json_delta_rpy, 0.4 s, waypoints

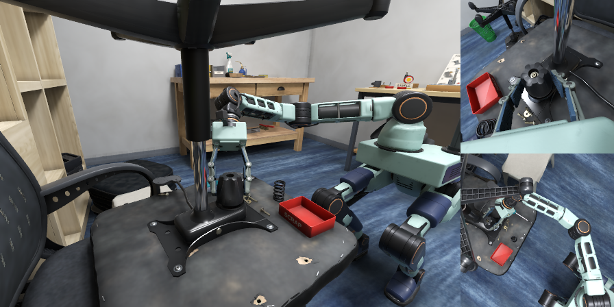R 709 -46 623, 32 65 -69, 90 -44 1, 69. Base. Camera 943 390 886, -45 -83 -33, -88 47 0

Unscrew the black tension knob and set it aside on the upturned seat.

{"arm": {"position": {"x": 0.5, "y": 3.2, "z": -1.8}, "rotation": {"roll": -0.1, "pitch": -0.4, "yaw": 0.4}, "grip": 0.56}, "base": {"forward": 0.1, "left": 0.1, "turn_left": 0.0}}
